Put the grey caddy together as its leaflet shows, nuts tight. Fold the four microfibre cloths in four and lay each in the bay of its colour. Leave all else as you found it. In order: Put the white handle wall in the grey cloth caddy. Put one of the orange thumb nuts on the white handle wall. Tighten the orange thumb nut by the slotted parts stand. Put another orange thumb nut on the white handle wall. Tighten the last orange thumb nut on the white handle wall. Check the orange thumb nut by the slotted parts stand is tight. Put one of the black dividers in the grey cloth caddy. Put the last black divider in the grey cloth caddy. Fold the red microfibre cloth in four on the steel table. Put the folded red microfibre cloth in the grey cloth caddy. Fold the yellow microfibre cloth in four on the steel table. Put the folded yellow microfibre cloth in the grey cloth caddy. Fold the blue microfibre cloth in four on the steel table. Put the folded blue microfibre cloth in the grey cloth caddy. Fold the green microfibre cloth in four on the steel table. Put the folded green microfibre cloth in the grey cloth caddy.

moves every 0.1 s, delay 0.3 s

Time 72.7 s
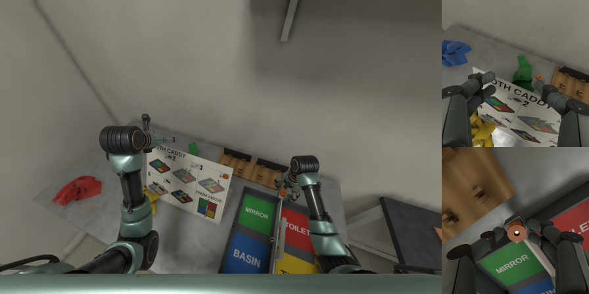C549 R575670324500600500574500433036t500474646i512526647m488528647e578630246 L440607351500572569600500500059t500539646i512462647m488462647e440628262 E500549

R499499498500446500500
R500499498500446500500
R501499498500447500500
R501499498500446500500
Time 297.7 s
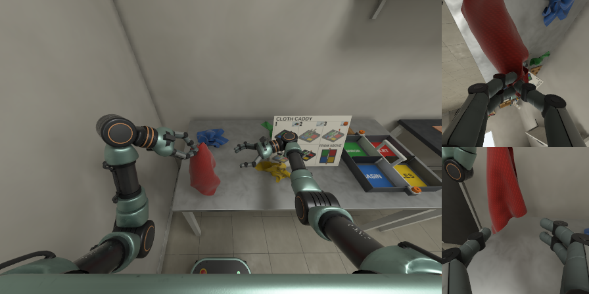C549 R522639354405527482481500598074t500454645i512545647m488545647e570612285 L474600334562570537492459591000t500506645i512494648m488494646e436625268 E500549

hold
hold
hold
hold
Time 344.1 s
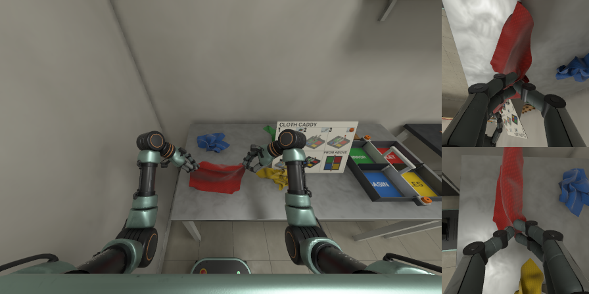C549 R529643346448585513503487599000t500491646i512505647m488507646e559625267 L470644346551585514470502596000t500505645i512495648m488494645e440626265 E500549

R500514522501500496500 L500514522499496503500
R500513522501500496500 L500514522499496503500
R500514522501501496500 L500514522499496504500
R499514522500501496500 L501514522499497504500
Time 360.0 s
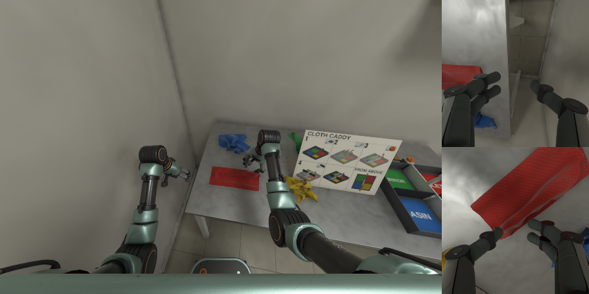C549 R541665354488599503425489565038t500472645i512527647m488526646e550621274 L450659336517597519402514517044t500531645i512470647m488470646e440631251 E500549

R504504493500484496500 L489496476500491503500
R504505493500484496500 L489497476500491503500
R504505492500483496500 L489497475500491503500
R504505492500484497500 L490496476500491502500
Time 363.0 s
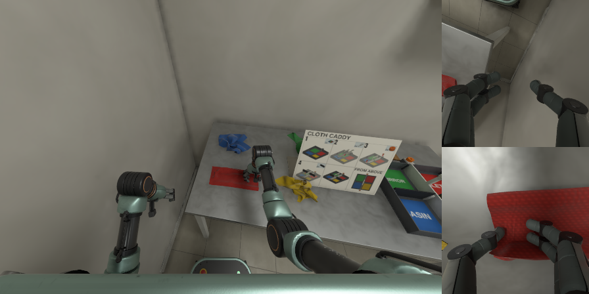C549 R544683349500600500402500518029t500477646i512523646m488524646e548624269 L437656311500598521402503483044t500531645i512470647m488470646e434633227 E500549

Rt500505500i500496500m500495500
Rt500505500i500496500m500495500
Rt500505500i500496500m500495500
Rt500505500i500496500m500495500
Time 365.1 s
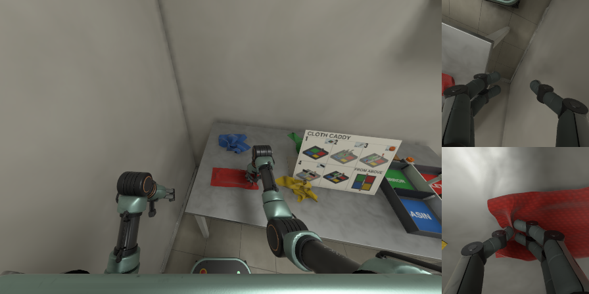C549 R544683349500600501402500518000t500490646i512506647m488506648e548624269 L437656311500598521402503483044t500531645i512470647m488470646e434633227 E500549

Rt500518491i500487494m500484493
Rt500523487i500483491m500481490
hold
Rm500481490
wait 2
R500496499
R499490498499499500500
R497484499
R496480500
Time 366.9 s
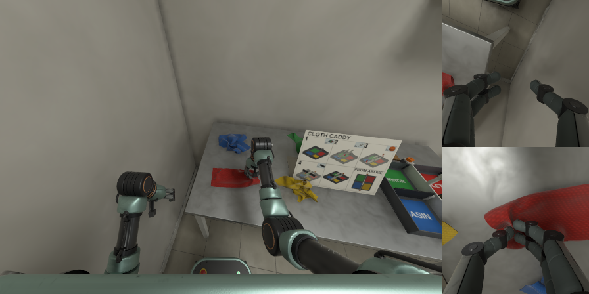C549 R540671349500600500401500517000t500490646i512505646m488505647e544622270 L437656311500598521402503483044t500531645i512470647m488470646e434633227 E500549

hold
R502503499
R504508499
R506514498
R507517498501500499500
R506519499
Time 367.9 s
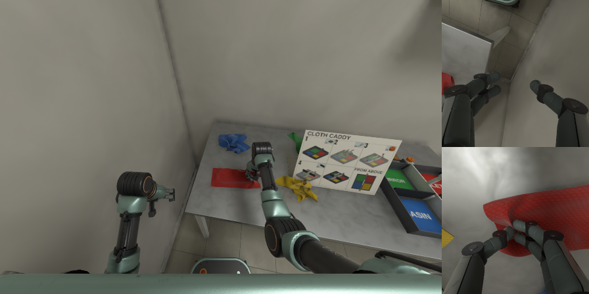C549 R543680349501600500401501517000t500490646i512505646m488505647e547623269 L437656311500598521402503483044t500531645i512470647m488470646e434633227 E500549

R501501499
hold
hold
Rt500520489i500486493m500483491
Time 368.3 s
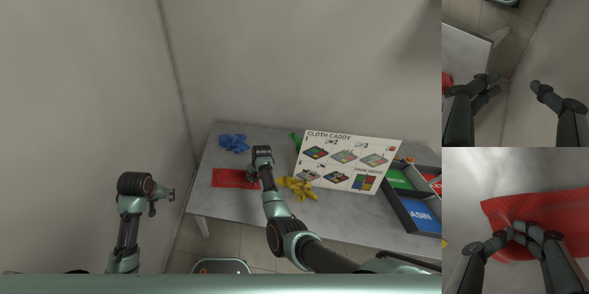C549 R544683349501600500401501517000t500490646i512505646m488505647e548624269 L437656311500598521402503483044t500531645i512470647m488470646e434633227 E500549

Rt500510495i500496497m500494496
Rt500498499i500506500m500505499
Rt500494499i500510500m500509499
Rt500492500i500510500m500509499
Rm500507500
Rt500498501i500503501m500503501
hold
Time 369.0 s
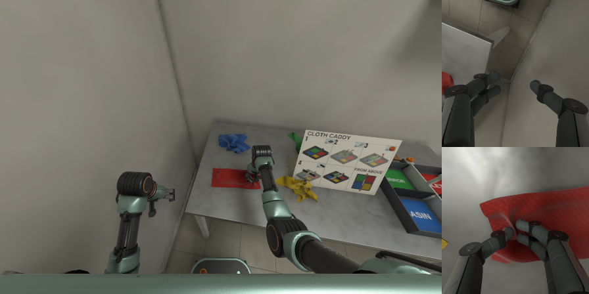C549 R544683349501600500401501517009t500486645i512512646m488512646e548624269 L437656311500598521402503483044t500531645i512470647m488470646e434633227 E500549

Rt500497500i500504500m500504500
Ri500503500
hold
hold
Rt500495500i500505500m500505500
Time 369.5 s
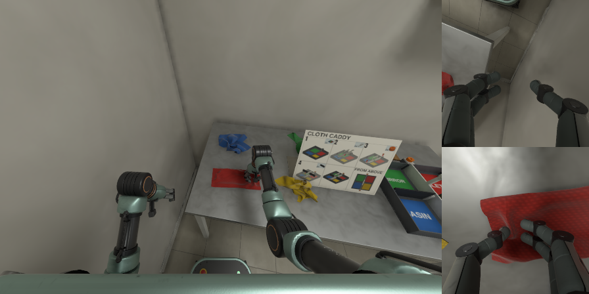C549 R544683349501600500401501517016t500483646i512516647m488516647e548624269 L437656311500598521402503483044t500531645i512470647m488470646e434633227 E500549

Rm500504500
hold
hold
Rt500496500i500504500m500505500
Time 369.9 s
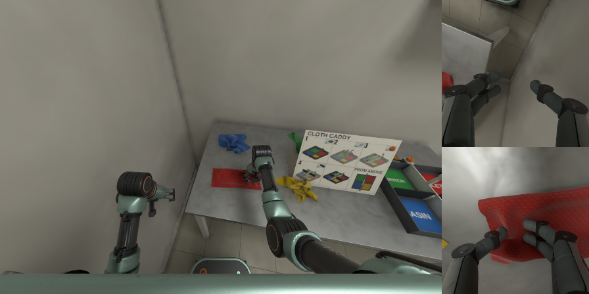C549 R544683349501600500401501517027t500477645i512521647m488522646e548624269 L437656311500598521402503483044t500531645i512470647m488470646e434633227 E500549

Rt500496500i500504500
hold
hold
Rt500497500i500503500m500502500
Rm500502500
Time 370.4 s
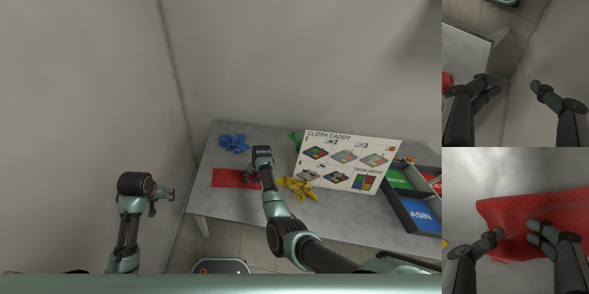C549 R544683349501600500401501517036t500473645i512526647m488526646e548624269 L437656311500598521402503483044t500531645i512470647m488470646e434633227 E500549

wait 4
R500494499t500492500i500508500m500509500
R500487499t500486500i500514500m500514500
R499481499500501501500
R498478499
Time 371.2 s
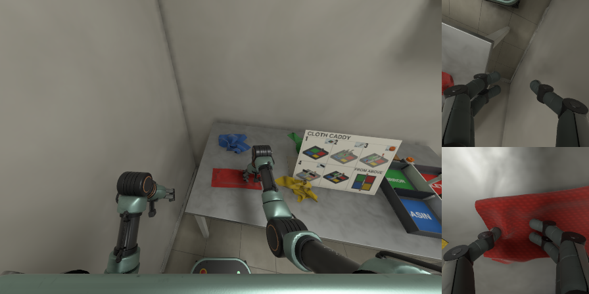C549 R544683349501600500401501517045t500469645i512530647m488530646e548624269 L437656311500598521402503483044t500531645i512470647m488470646e434633227 E500549

R496477500
R494478501
R494482501499500500500
R495486500
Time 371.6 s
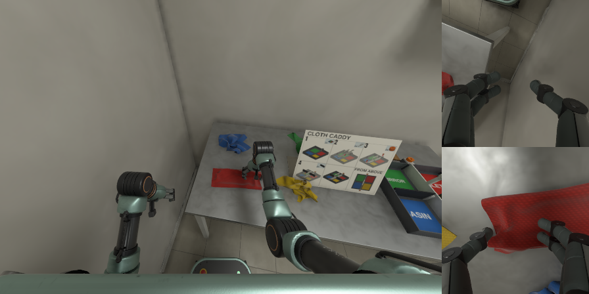C549 R543674349500600501402500518069t500456645i512542647m488542646e547623269 L437656311500598521402503483044t500531645i512470647m488470646e434633227 E500549

R497491499
R499496499
hold
hold
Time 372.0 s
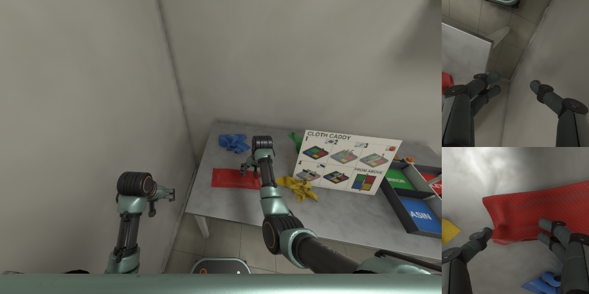C549 R541669349500600500402500518069t500456645i512543647m488542646e545622271 L437656311500598521402503483044t500531645i512470647m488470646e434633227 E500549

hold
B500500501
B500500511
B500500529
B500500546
B500500556
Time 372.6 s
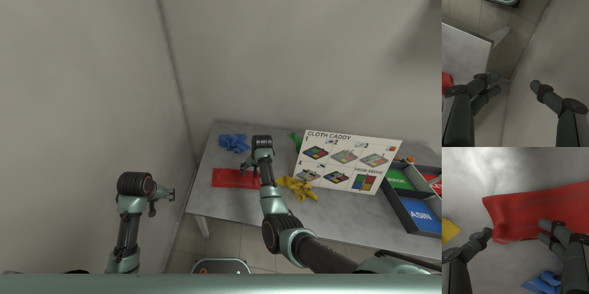C549 R541669349500600500402500518069t500456645i512543647m488542646e545622271 L437656311500598521402503483044t500531645i512470647m488470646e434633227 E500549

B500500557
B500500547
B500500530
hold
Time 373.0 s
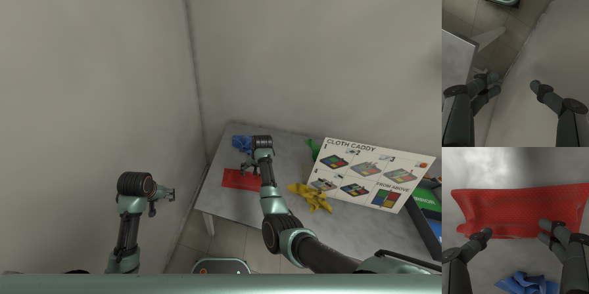C549 R541669349500600500402500518069t500456645i512543647m488542646e545622271 L438656311500598521402504483044t500531645i512470647m488470646e434633227 E500549

hold
hold
hold
hold
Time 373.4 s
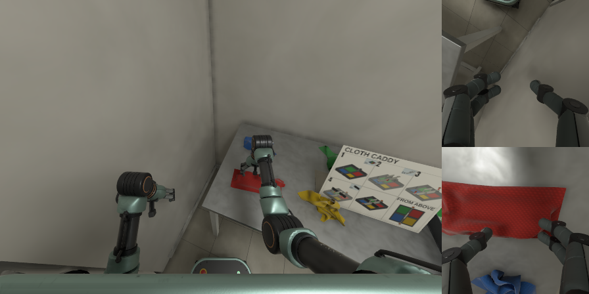C549 R541669349500600500402500518069t500456645i512543647m488542646e545622271 L437656311500598521402504483044t500531645i512470647m488470646e434633227 E500549

R503502497500501500500t500498500i500502500m500503500
R507505495500503500500
R510508494500504500500t500498500m500502500
R512509494501504500500
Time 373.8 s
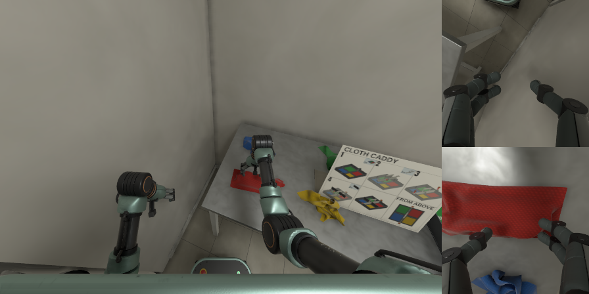C549 R541669349500600500402500518070t500456645i512543647m488543646e545622271 L437656311500598521402503483044t500531645i512470647m488470646e434633227 E500549

R512510493501505500500
R512509493500505500500
R510507494500504500500
R507506494500503500500
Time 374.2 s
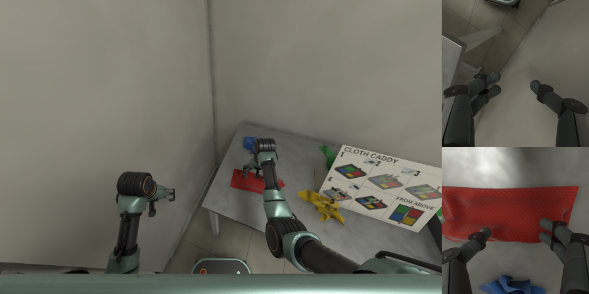C549 R545673347500600500403500524073t500454645i512544647m488545646e548624268 L437656311500598521402503483044t500531645i512470647m488470646e434633227 E500549

R504503496
hold
hold
hold
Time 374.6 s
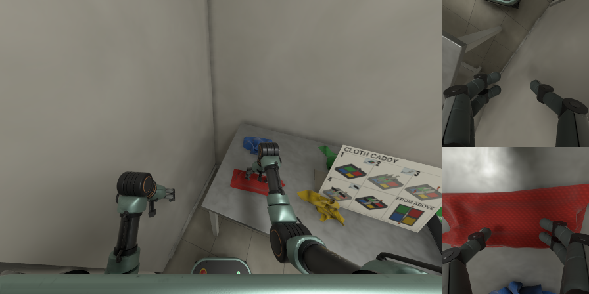C549 R548676345500600500404500528073t500454645i512544647m488545646e550625266 L437656311500598521402503483044t500531645i512470647m488470646e434633227 E500549

hold
R500505500
R500510500
R501513500
R501512499
R500512499
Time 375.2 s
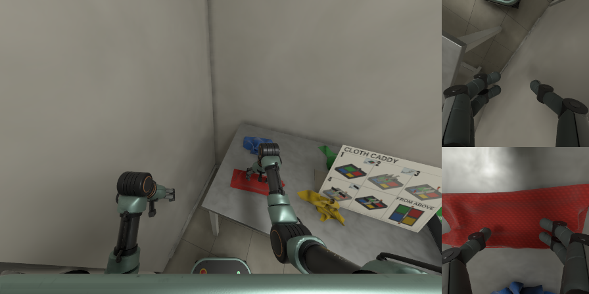C549 R548677345500600500404500528073t500454645i512544647m488545646e551625266 L437656311500598521402503483044t500531645i512470647m488470646e434633227 E500549

R500511500
R500507500
R500502500
Ri500501500
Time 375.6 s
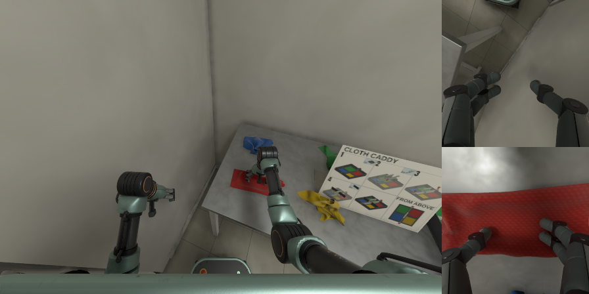C549 R549683345500600500404500528073t500454645i512544647m488545646e551626266 L437656311500598521402503483044t500531645i512470647m488470646e434633227 E500549

hold
Rt500504500i500496500m500496500
Rt500505500i500495500m500495500
Ri500495500m500495500
Rt500505500i500495500m500495500
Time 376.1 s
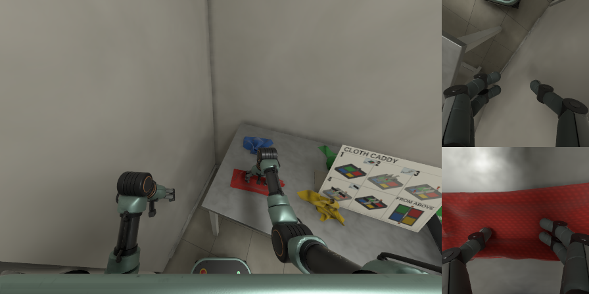C549 R549684346499600500404499528072t500455645i512544646m488544646e552626266 L437656311500598521402503483044t500531645i512470647m488470646e434633227 E500549

Rt500505500i500495500m500495500
Rt500505500i500495500m500495500
Rt500505500i500495500m500495500
Rt500505500i500495500m500495500
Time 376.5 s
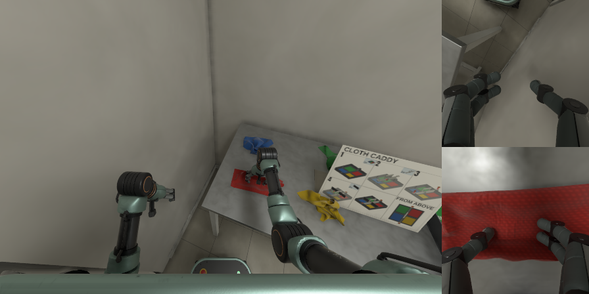C549 R549684346500600500404500528062t500460645i512539646m488539646e552626266 L437656311500598521402503483044t500531645i512470647m488470646e434633227 E500549

R500501498t500505500i500495500m500495500
Rt500505500i500495500m500495500
Rt500505500i500495500m500495500
Rt500505500i500496500m500495500
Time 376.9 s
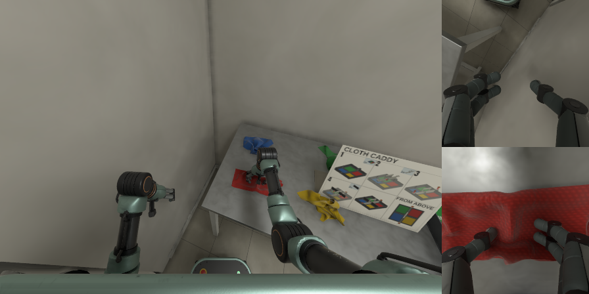C549 R549684346500600500404500528052t500465646i512535646m488534646e551626266 L437656311500598521402503483044t500531645i512470647m488470646e434633227 E500549

Rt500505500i500496500m500495500
Rt500505500i500496500m500496500
Rt500505500i500496500m500496500
Rt500505500i500496500m500496500
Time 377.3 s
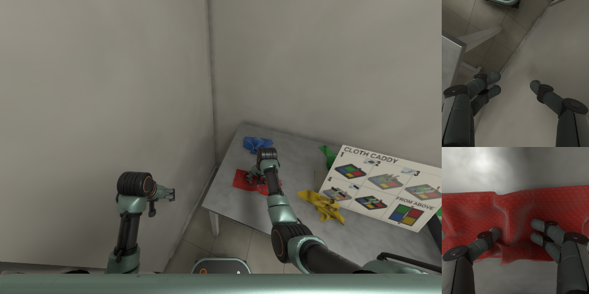C549 R549684346500600500404500528043t500470646i512530646m488530646e551626266 L437656311500598521402503483044t500531645i512470647m488470646e434633227 E500549

Rt500505500i500496500m500496500
Rt500505500i500496500m500496500
Rt500505500i500496500m500496500
Rt500505500i500496500m500496500
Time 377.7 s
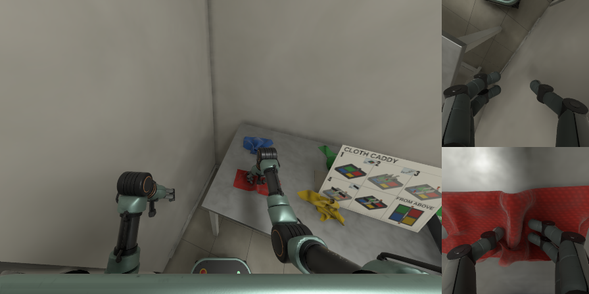C549 R549684346500600500404500528033t500475645i512526646m488525646e551626266 L437656311500598521402503483044t500531645i512470647m488470646e434633227 E500549

Rt500505500i500496500m500496500
Rt500505500i500496500m500496500
Rt500505500m500496500
Rt500504500i500496500m500496500
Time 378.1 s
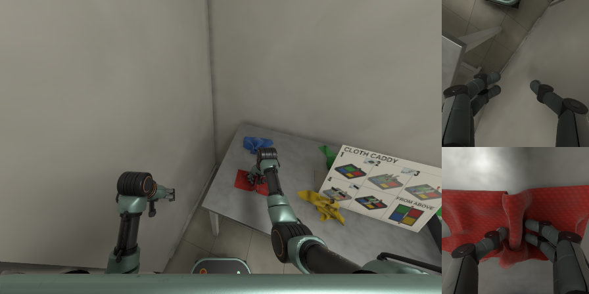C549 R549684346500600500404500528023t500481645i512522646m488521646e551626266 L437656311500598521402503483044t500531645i512470647m488470646e434633227 E500549

Rt500504500m500496500
Rt500504500i500497500m500496500
Rt500504501i500497501m500496501
Rt500504501i500497501m500496501
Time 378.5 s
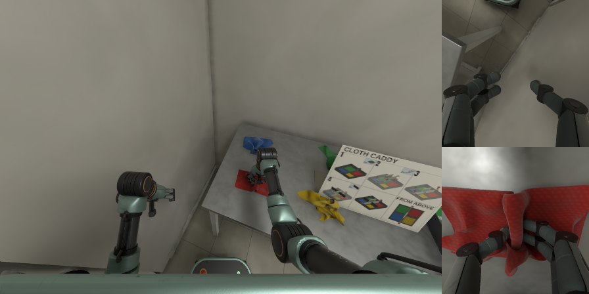C549 R549684346500600500404500528015t500486645i512518646m488518646e551626266 L437656311500598521402503483044t500531645i512470647m488470646e434633227 E500549

Rt500505500i500496500m500495500
Rt500506500i500495500m500494500
Rt500506499i500495500m500494499
Rt500501499i500495500m500493499
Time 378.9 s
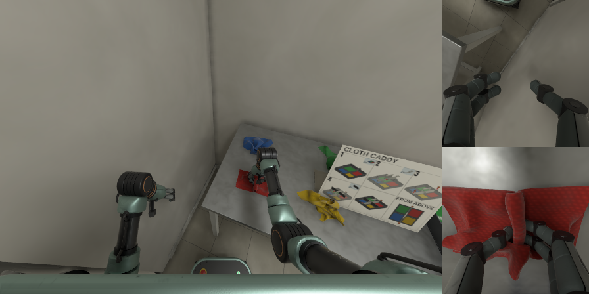C549 R549683346500600500404500528007t500490646i512515647m488514647e551626266 L437656311500598521402503483044t500531645i512470647m488470646e434633227 E500549

Ri500494500m500497499
Ri500493499
Ri500493499
Rt500502499i500496499
Rt500505498m500496499
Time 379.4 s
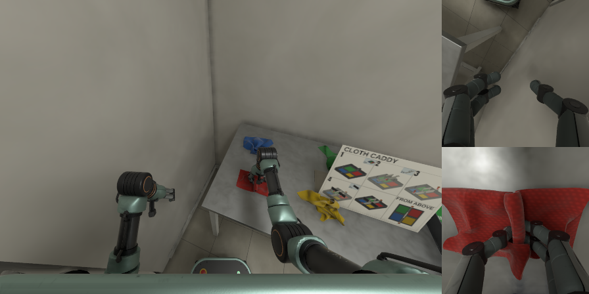C549 R549683346500600500404500528004t500490646i512511647m488511647e551626266 L437656311500598521402503483044t500531645i512470647m488470646e434633227 E500549

Rt500509497i500495498m500493498
Rt500510496i500494497m500492497
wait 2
Rt500511495i500493497m500491496
Rt500517491i500488495m500486494
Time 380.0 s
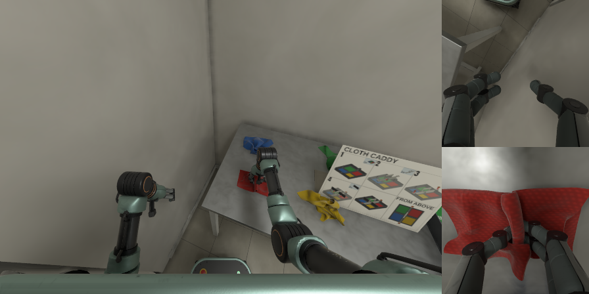C549 R549683346500600500404500528002t500491646i512508646m488510647e551626266 L437656311500598521402503483044t500531645i512470647m488470646e434633227 E500549

Rt500521488i500484493m500483492
hold
Rt500521489
hold
hold
